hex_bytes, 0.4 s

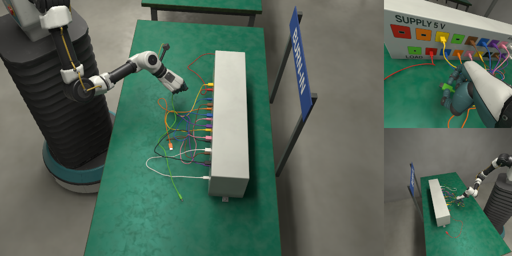R -21 1268 1113, 18 94 28, 83 1 -55, 4, tips 18 33 106, 18 60 108, 6 46 63, -10 43 55, -22 42 50. Base. Camera 1344, 3 82 57, 100 -3 0

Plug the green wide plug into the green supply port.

7FF714AD089B78C603FFF8008008008047F47F4800800800800800800800800800800800800
